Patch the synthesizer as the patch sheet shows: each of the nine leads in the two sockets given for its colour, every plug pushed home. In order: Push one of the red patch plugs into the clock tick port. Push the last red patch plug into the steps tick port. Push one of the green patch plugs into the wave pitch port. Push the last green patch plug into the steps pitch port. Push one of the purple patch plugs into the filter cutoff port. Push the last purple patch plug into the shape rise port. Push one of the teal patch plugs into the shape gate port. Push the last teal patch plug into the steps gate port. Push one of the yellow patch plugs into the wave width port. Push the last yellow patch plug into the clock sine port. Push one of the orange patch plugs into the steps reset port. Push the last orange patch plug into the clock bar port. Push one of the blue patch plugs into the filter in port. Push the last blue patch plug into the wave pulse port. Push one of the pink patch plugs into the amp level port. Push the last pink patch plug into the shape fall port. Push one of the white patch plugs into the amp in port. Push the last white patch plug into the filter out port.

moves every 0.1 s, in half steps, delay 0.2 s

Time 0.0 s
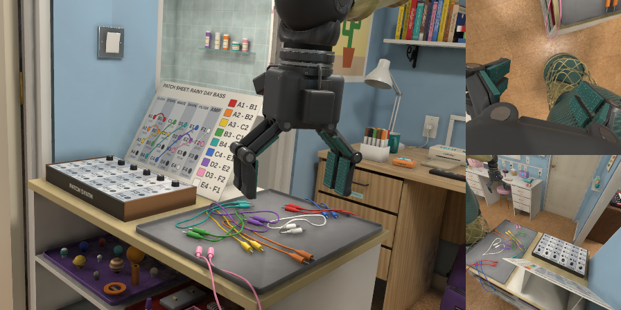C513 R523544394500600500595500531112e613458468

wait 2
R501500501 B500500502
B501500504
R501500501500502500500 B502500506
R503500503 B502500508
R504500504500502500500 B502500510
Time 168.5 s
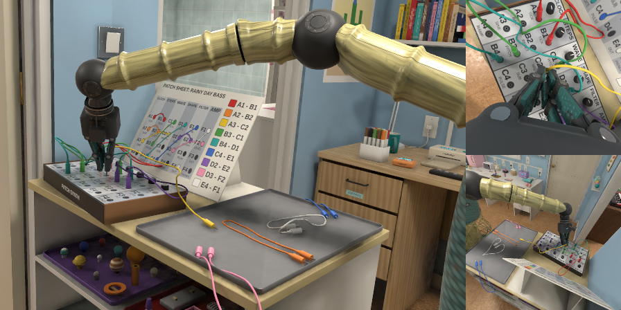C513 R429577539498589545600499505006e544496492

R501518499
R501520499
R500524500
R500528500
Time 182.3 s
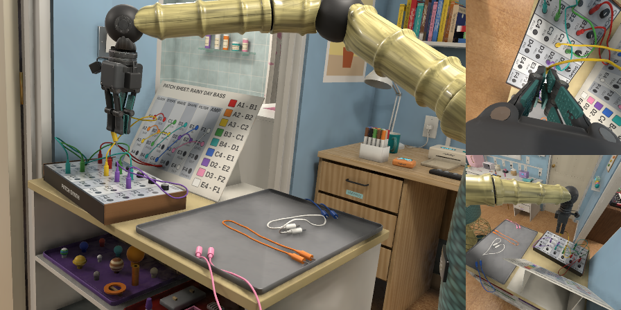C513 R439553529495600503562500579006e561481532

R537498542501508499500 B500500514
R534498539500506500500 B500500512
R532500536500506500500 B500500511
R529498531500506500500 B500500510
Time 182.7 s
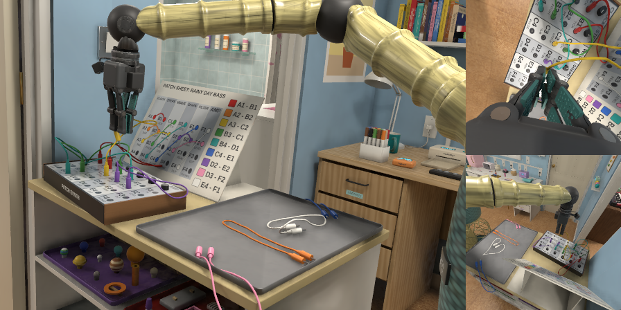C513 R440553530496600503563500578006e561481535

R524498527 B500500508
R523498522500504500500 B500500506
R520500520e519506513 B499500505
R516498515501502499500e516508510
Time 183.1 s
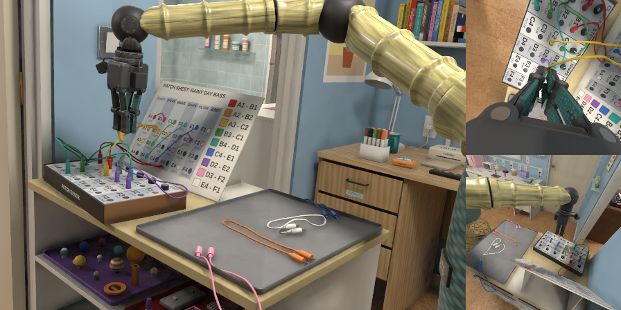C513 R442553532496600503563500577006e563481537

R511498511501502499500e510504507
R509498508500502500500
R506500506
R506500503
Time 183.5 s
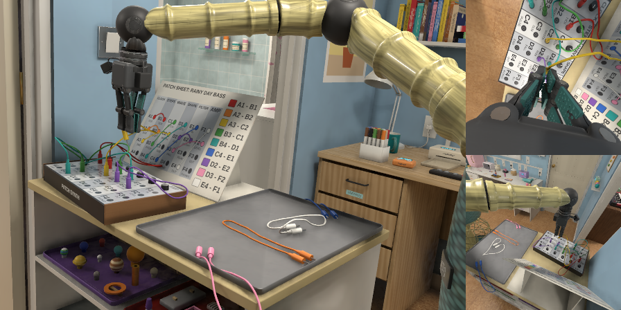C513 R444553534496600503564500577006e565482538

hold
hold
hold
R497478500500498500500
R493456504501494501500
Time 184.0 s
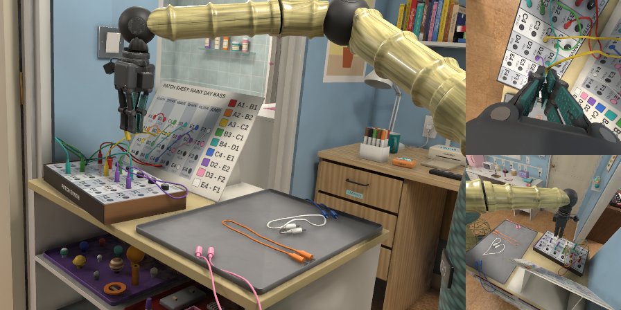C513 R445553535496600503565500576006e567482539

R476442516506484506500
R454446530509474511500e483496489
R430472546510462515500e472516492
R417500559510452521500e466532498
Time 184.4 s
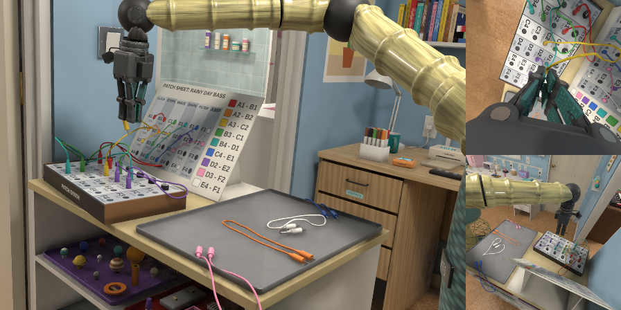C513 R443545537494600504560500580006e566480538

R412516565512448525500e467542502
R412520565510446530500e469552506
R417534562507446530500e470564510
R429554556503448528500
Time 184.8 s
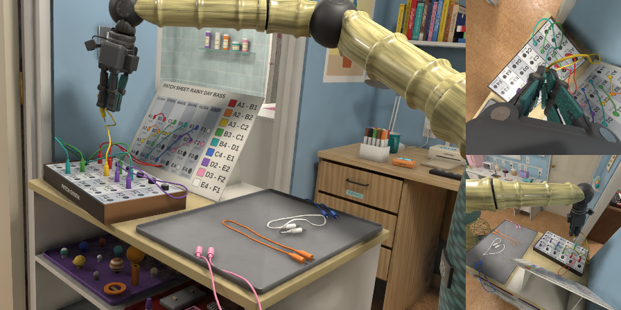C513 R426543549479598506531501595006e558486536

R447582543502456524500
R468600527502466521500
R485600513500478514500e504570521
R494586506500488508500
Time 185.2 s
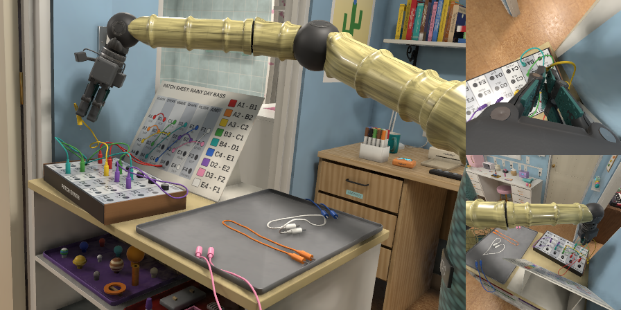C513 R411554561461592497494501600006e551500538

R499564501
R499538499
R500516497
hold
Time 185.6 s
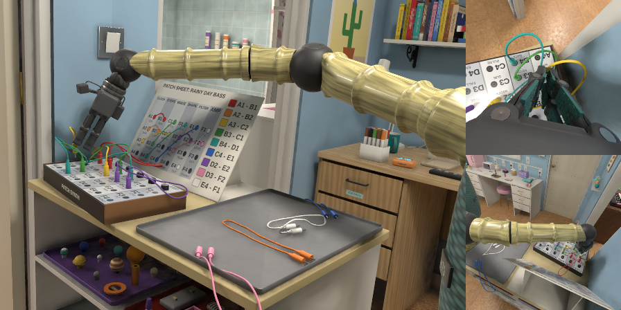C513 R409573563455589492483500598006e551511541

hold
R501498499
hold
hold
R500498497
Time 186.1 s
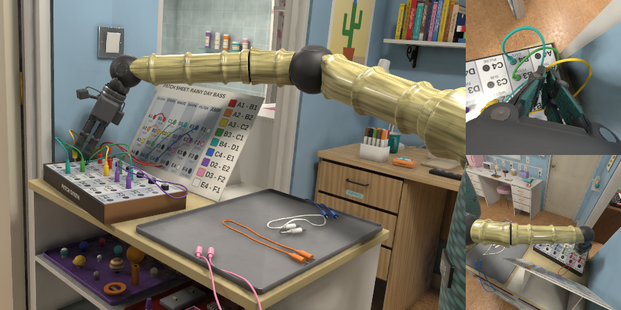C513 R409575563455589492483500598006e551512541

R501496496
hold
hold
hold
R499500499
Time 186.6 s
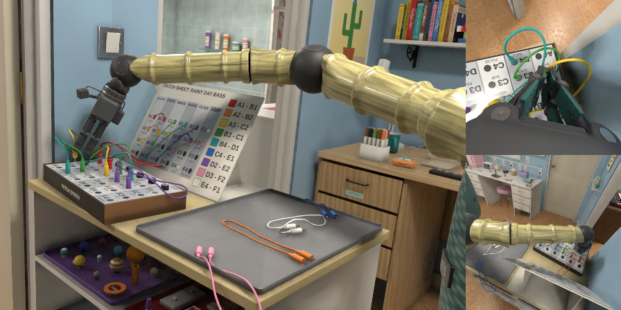C513 R409575562455589492483500598006e551512541

R499502499499500501500
R501506499499500504500
R501508499500500506500
R497508497
R496506496
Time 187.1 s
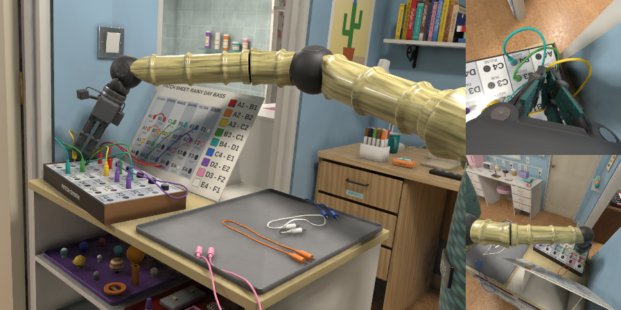C513 R409576562454588492483500598006e552512541

R496502496
hold
R501496499
hold
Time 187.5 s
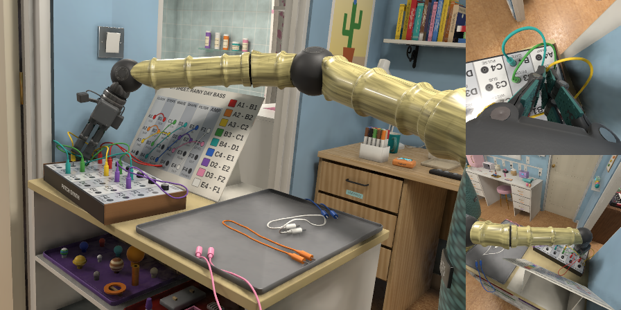C513 R408577562453588492483500598006e552513542

hold
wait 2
R500498497499500501500
R500500497
R500506500
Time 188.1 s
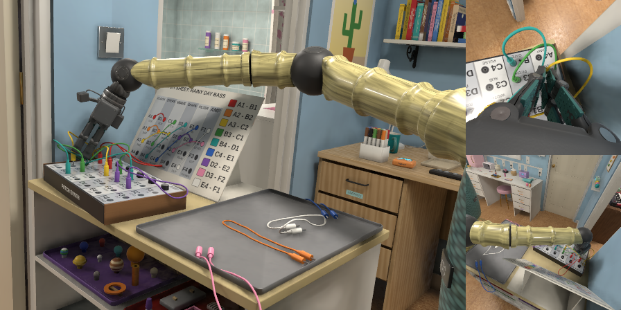C513 R408577562453588492483500598006e552513542

R500510500
R500510497
R500510497
R500514497
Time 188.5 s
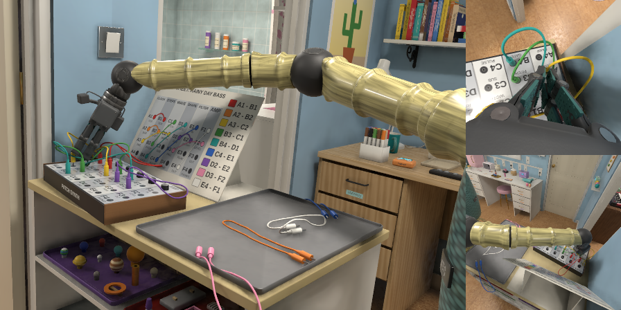C513 R408578562452587491483500598006e552514542

R501518499
R500520500
R500520500
R499524499
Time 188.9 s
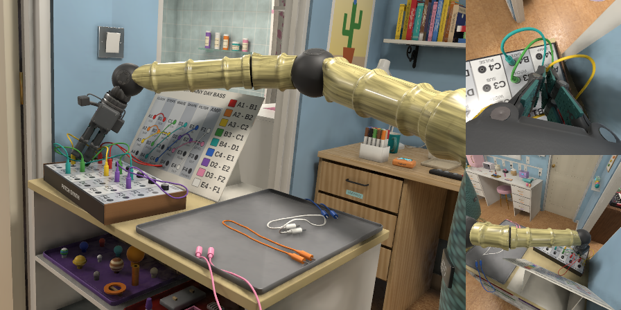C513 R408579562451587491483500598006e553514542

R499528499
R499530499
R499534499
R499532499
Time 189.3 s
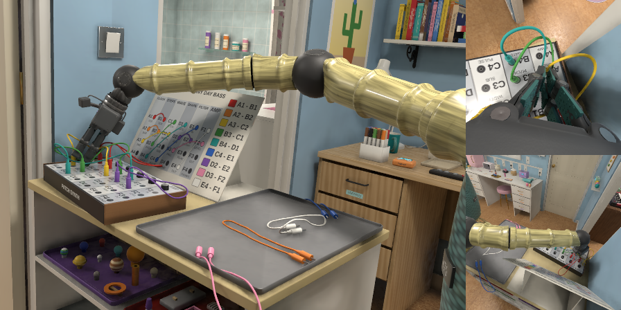C513 R408581562451587491483500599006e553515542

R499536499
R499542499
R496506501500500500500
R497506500500500494500
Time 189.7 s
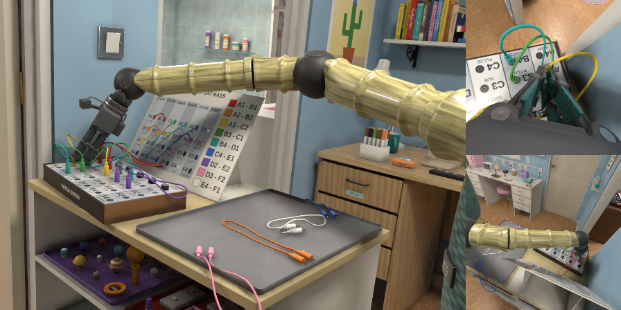C513 R408581562449586491483500599006e553515543

hold
hold
hold
R499506499
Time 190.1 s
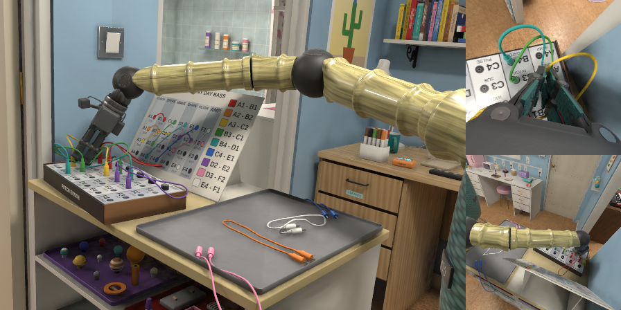C513 R408581562451587492483500599006e553514542

R500500500500500500500
hold
hold
R499500499
hold
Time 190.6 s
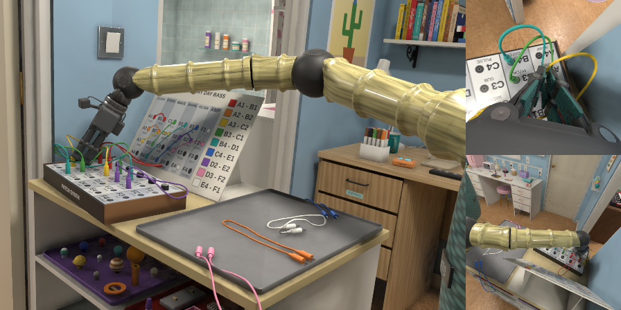C513 R408581562451587491483500599006e553514542

hold
R500498500
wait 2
R501500499500500500510
R501500499500500500506
hold
R499498499
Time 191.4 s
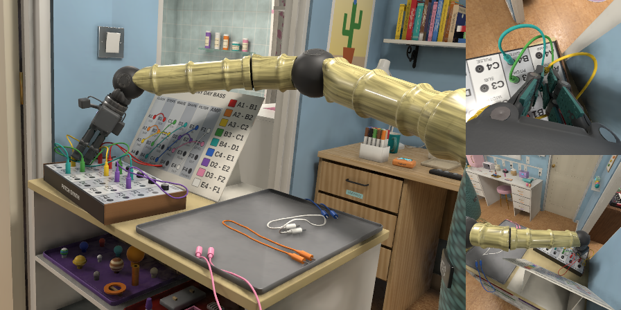C513 R408581562451587491483500599016e553514542

R507486499501500499500
R524462501503498497500
R540432505
R551406505
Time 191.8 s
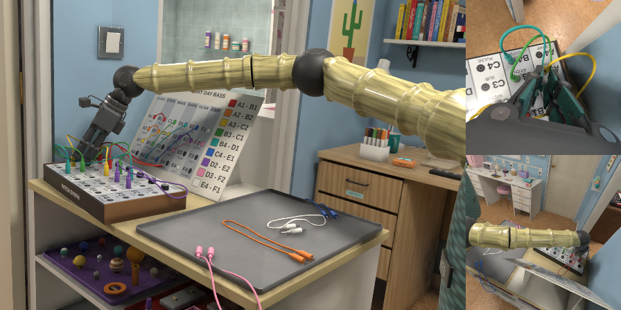C513 R409579562451587492483500599012e553514542

R554402502499500499500e557458519
R551414494e555468518
R537442491e541480512
R515472493
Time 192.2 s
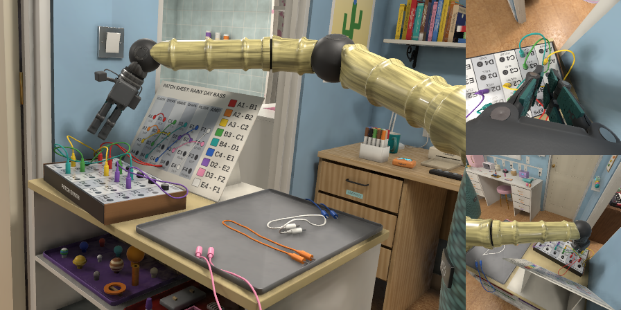C513 R420561563452587492482500598012e564505546

R503492494
hold
hold
R522492483501504496510
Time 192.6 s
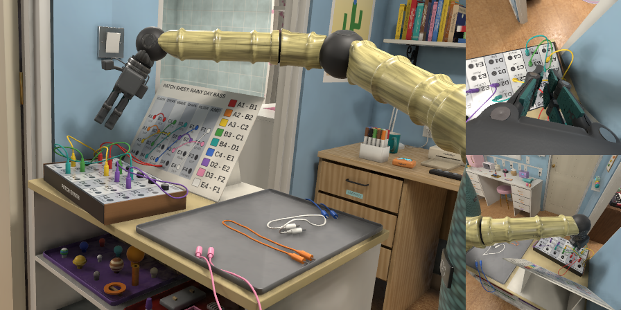C513 R423556562452587491482500598012e569502548

R546490464501506490500
R573492443503510483500
R588500430504514476500e551470508
R597508421502518469500e544468504
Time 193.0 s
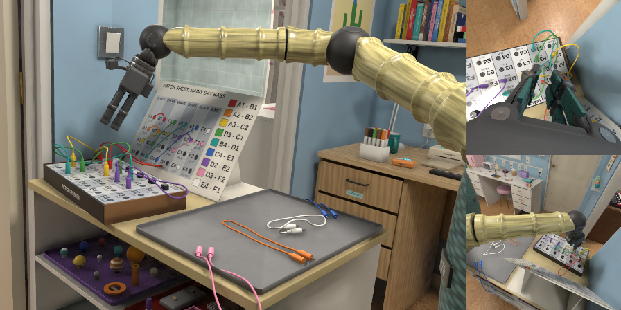C513 R430555557456590494485500599022e573499549

R598512422501520465500e528470500
R595512422500522460500e513468493
R595514420497524458500e500470489
R601518414495526451500e491470486
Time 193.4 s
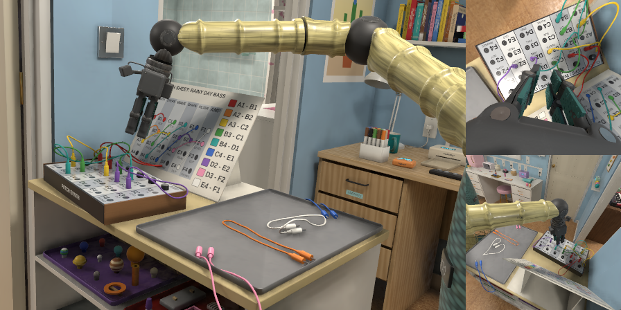C513 R450556541476597500499500600022e583493550

R609518405492530445500e483472483
R613518401488534441500e479480485
R616522401484536437500e480490489
R615522405479536438500e486502497
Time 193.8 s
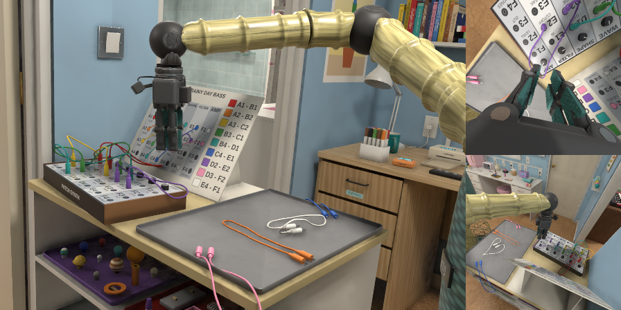C513 R473560522510599498521500598022e583487548

R618524405474538438500e497516506
R616526407470536442500e513528515
R615528411468534447500e527540524
R615528414467534451500e541548529
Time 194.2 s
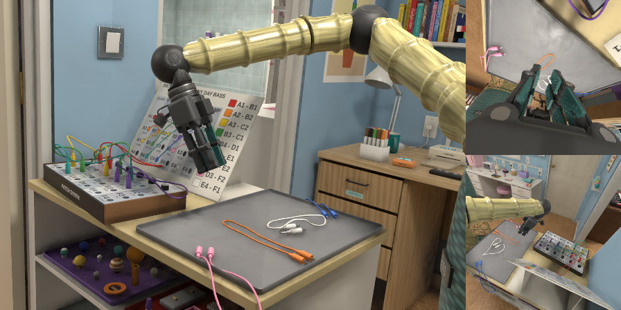C513 R498565502547584475546500589022e582487547

R618532414467532457500e554558533
R616534415468528464500e563562533
R611538421471524469500e567564532
R593542434476520476500
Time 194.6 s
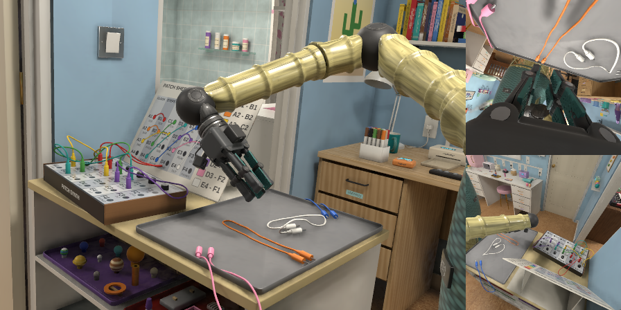C513 R523572483562557446565500576022e591496553

R570546451483514483500
R542540468
R524530481496504496500
R510516493
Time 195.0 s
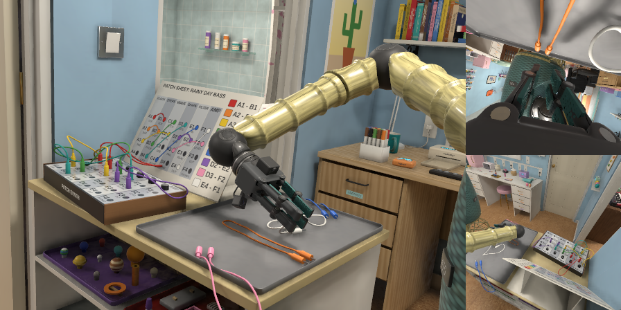C513 R541581471562539432574500567022e602507558

R503506497
hold
hold
R497510494500498500492
R493522493
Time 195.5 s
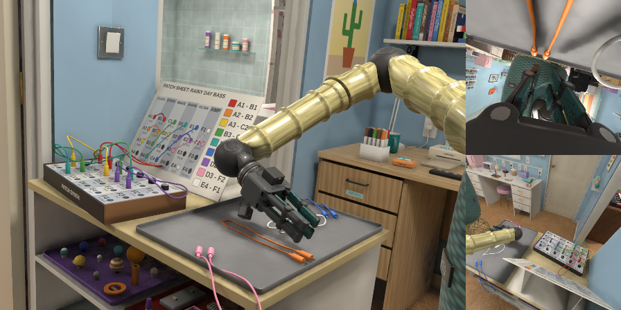C513 R543584469562537431575500566022e603509559

R493526493500498500500
R497522497
R501516499e494510500
R500514500
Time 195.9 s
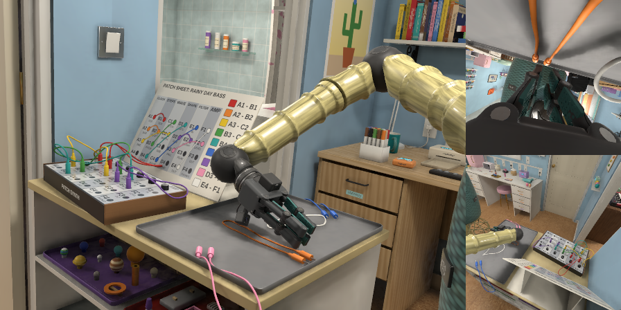C513 R542588468563537431574500567014e598509558

R500510500
R499506499
hold
hold
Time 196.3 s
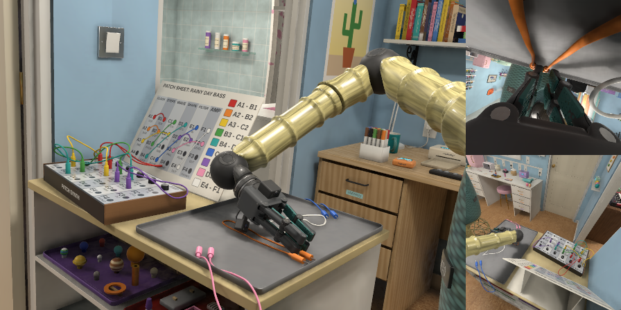C513 R542591469563537431574500568014e597511558

R501500499500500500486
hold
hold
hold
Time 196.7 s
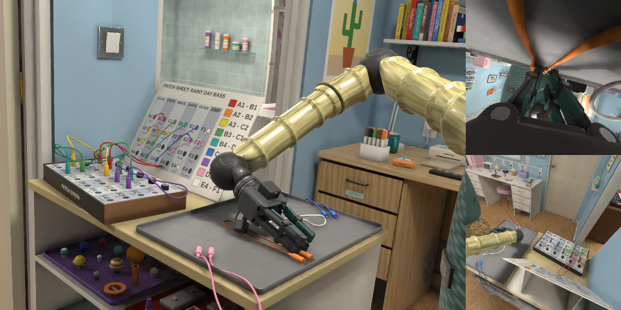C513 R542592468563537431574500567010e597511558

hold
hold
R490476496501500501500
R476450493503502503500
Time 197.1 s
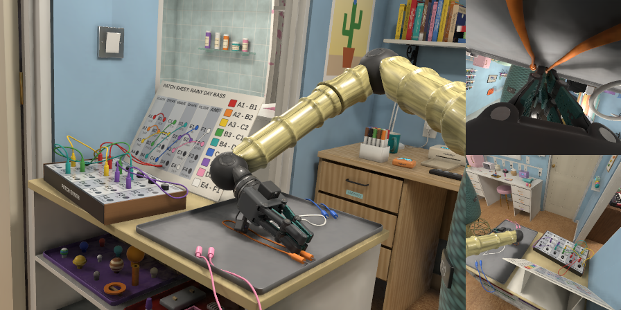C513 R542592468563537431574500567006e597511558

R446430487507504507500e487462490
R418426481513506510500e466454483
R396436477516508513500
R384454476517510514500
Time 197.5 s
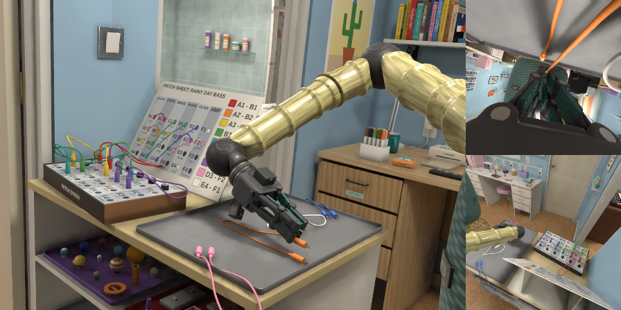C513 R536583467560541432575500566006e596506557

R378470476519512515500
R374478477521514518500e426452458
R375486479524514518500e430454457
R372490482526516519500e427454451
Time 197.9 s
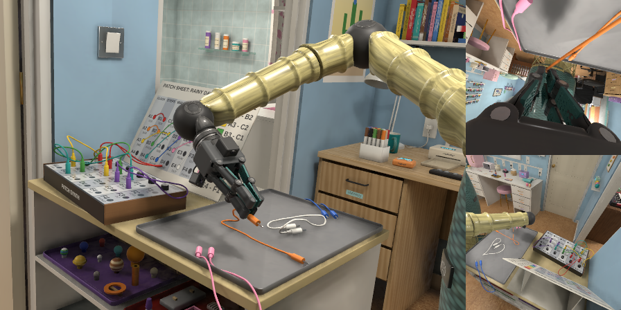C513 R512572463552555434579499561006e581493550

R370494485529516519500e427452446
R371496489530516521500e430452440
R373498496531518519500e431452436
R373498502531518519500e433454432
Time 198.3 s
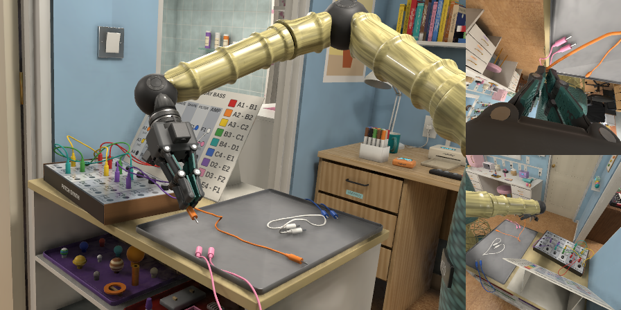C513 R484570459537572442585499553006e564484539

R371500509534516519500e433458426
R374500520536516518500e434462424
R376500533537518517500e435466423
R382500544536518515500e438472423
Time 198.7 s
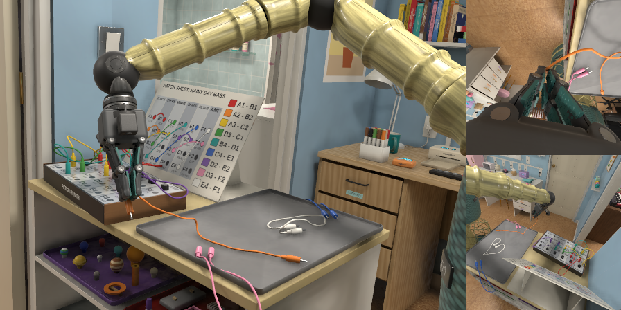C513 R457569459521588457590499543006e549474524

R389502559537518514500e444482426
R398500573537516514500e450490434
R413502592536516512500
R429502604537516511500
